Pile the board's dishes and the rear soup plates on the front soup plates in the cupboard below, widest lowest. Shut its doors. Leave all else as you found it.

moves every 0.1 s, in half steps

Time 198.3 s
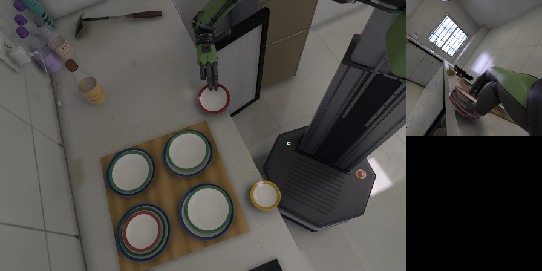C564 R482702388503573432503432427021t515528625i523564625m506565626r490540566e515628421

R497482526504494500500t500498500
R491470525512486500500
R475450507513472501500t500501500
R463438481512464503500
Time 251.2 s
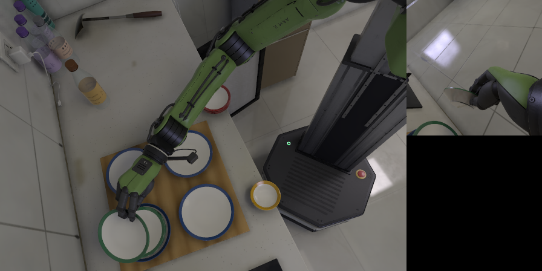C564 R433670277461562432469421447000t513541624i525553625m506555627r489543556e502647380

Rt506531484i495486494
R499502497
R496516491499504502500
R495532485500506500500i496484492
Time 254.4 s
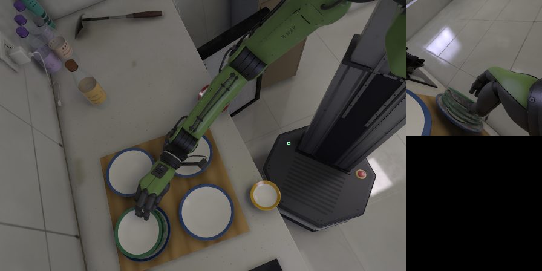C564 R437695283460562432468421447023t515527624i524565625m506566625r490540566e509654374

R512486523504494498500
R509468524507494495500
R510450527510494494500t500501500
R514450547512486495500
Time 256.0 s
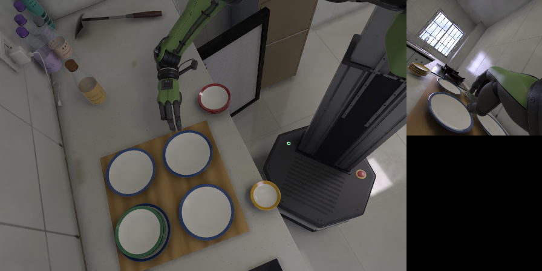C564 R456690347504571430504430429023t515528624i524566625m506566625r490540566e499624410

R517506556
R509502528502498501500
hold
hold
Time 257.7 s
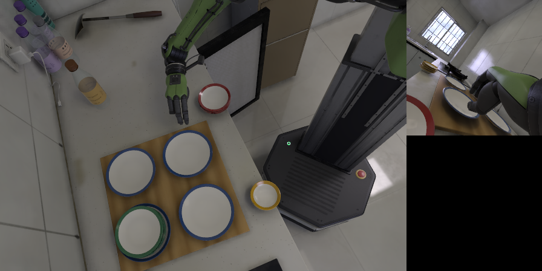C564 R460696353502574433502433426017t515532624i523564625m506564625r490540565e503625413

R516552479507518500500t500496501
R512542486504516500500i500501500m500501500
R507530488502512501500
R504520484500510500500
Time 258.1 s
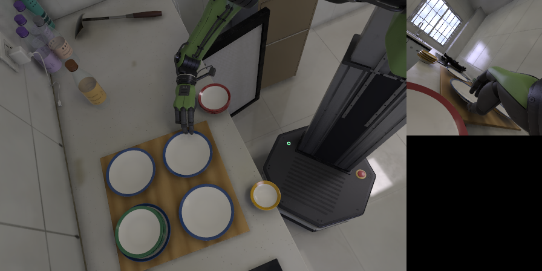C564 R462705349494577436493436424022t515528625i524565625m506565625r490540566e508631413

R504512481500506500500
R502506480500504500500
R501504487t500504500i500496500m500496500
R501506498500502500500
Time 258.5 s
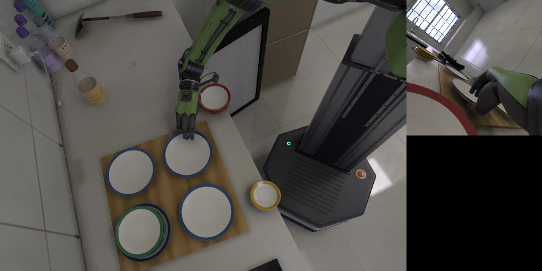C564 R463707346492576436490436424021t515529625i524565625m506565625r490540566e509633412

R501506505t500502499i500498500m500499500
Rt500508498i500498499m500498499r500500499
R502500501500500500500t501514496i499495499m500495498r500500497
Rt502519494i499492498m500491497
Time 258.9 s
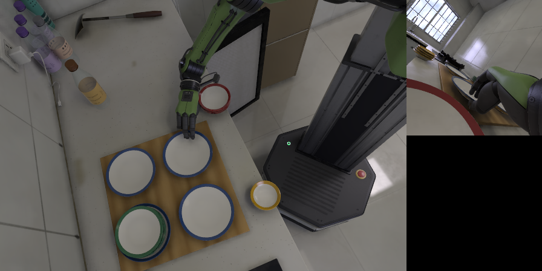C564 R463708346491576436490436424009t515536623i523561624m506561624r490540565e510633412

Rt503524490i498489496m499489495r500500497
Rt503525487i498488495m499488494r500500497
Rt503524488
Rt503524487i498488495m500487494r500500497
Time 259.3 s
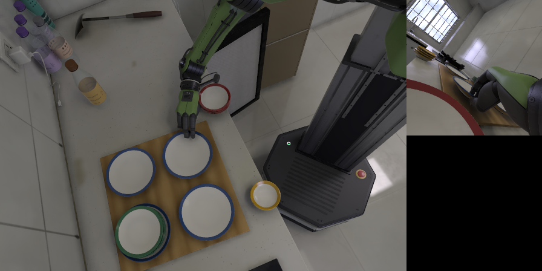C564 R463708346492576436490435424000t515542622i523557624m505558623r490540561e510633412

Rt504525487r500500497
Ri499487495m500486493
Ri499487495r500501497
hold
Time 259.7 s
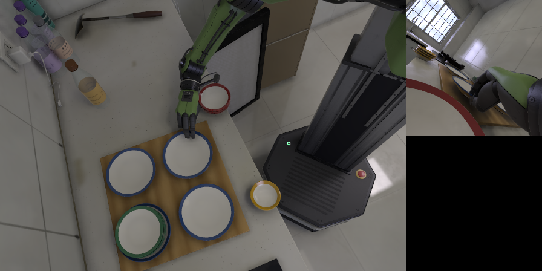C564 R463708346491576436490435425000t517542622i524557624m508558623r490541558e510633412

R500496500
R500478500496492500500t502526487r500501499
R500458500490484501500
R498442499486478501500
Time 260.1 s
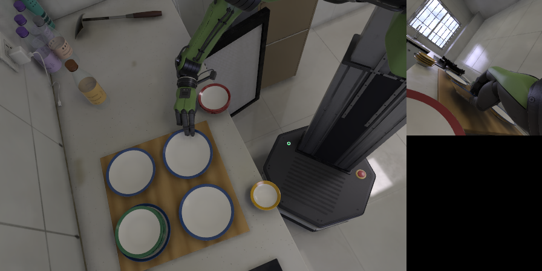C564 R463702346496573431496431427000t517544621i524557624m508557623r490542556e508632412

R496434495481476501500i497486494m497486493r500501499
R491430492477478500500
R485432489473482498500
R473430480471488497500t503521489i497483493m500485492
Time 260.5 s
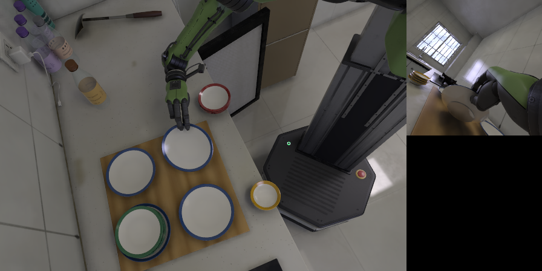C564 R461687344508560420505420441000t516546620i523559625m504558624r490543555e503629409

R459434472476494498500
R439446462487504499500
R425458457497512501500
R417466455504520500500
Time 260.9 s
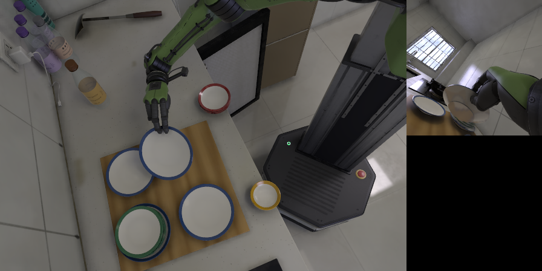C564 R447676335505554416503416446000t516546621i522559625m503557624r490543555e497629402

R417470455507524500500t502520490i499482492
R416470454507526500500
R416472454506528501500
R417472455506530501500
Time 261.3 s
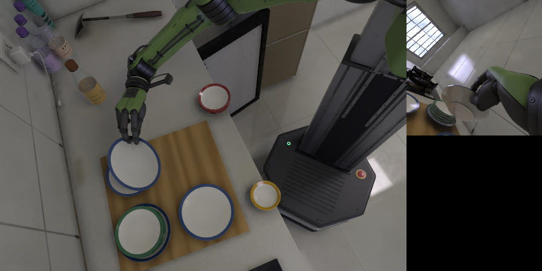C564 R431671327491558419493418443000t516546621i524558625m503557624r490543555e492627397

R423474458507530500500
R438478464505526499500
R453484473504522500500t501520490m502484491
R474492485
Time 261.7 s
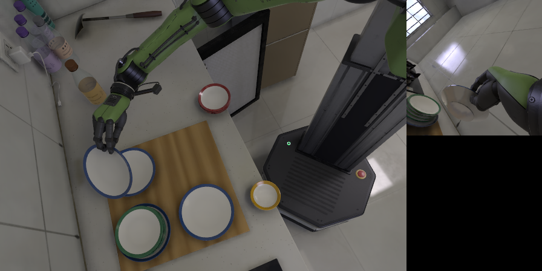C564 R416666319476562425481421441000t516546621i524558625m504557625r490543555e489625394

R491496495500506500500
hold
hold
R504520498499504502500t500519491i496482492
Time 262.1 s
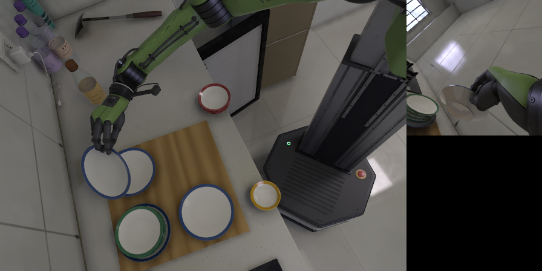C564 R415666319475562425480421441000t516546621i525558625m505557625r490543555e489625394

R506540497499510502500
R507552495498512499500
R505550499499512502500
R509544512
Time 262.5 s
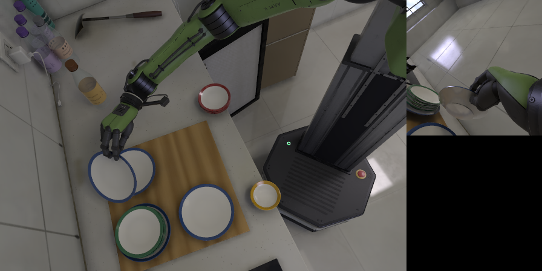C564 R416677318469561427476421443000t516545621i526556625m505558625r490543555e493632391

R513536526500502500500
R516534532
R514534531i494484492m500483489
R515538527500504500500
